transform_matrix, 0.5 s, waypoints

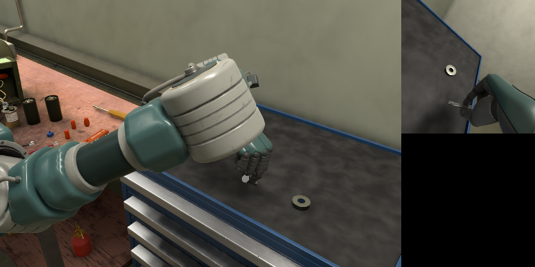R 449 -333 60, -10 1 -100, -10 -100 0, 0, tips 16 37 125, 17 55 125, 6 45 64, -11 42 57, -22 42 52. Camera -84 -659 529, 65 56 -51, 65 -76 -1
matrix: 0.991 -0.097 -0.097 0.449 -0.097 -0.995 0.011 -0.333 -0.097 -0.001 -0.995 0.060; gripper: 0.000; thumb: 0.016 0.037 0.125; index: 0.017 0.055 0.125; middle: 0.006 0.045 0.064; ring: -0.011 0.042 0.057; little: -0.022 0.042 0.052

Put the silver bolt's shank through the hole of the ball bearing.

matrix: 0.824 0.362 -0.435 0.470 0.318 -0.932 -0.172 -0.365 -0.468 0.003 -0.884 0.068; thumb: 0.018 0.044 0.123; index: 0.017 0.048 0.122; ring: -0.010 0.043 0.056; little: -0.022 0.042 0.051
